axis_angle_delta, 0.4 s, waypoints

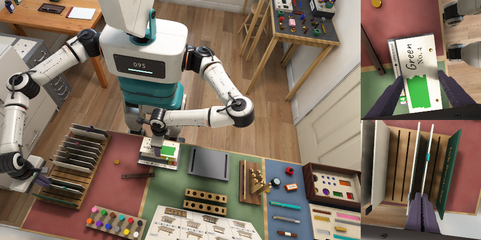R 584 -330 76, 0 0 -100, 100 -4 0, 2. L 324 110 83, 0 -1 -100, -100 1 0, 79. Base. Camera 743 226 1032, -53 -4 -85, -16 99 5

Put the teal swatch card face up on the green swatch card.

right position: 0.0 0.0 0.0; rotation: 0.30 0.44 0.85 0.2; gripper: 0.0
left position: 0.0 0.0 -0.7; rotation: 0.81 0.58 0.00 0.7; gripper: 6.9
base: 0.0 0.0 0.0
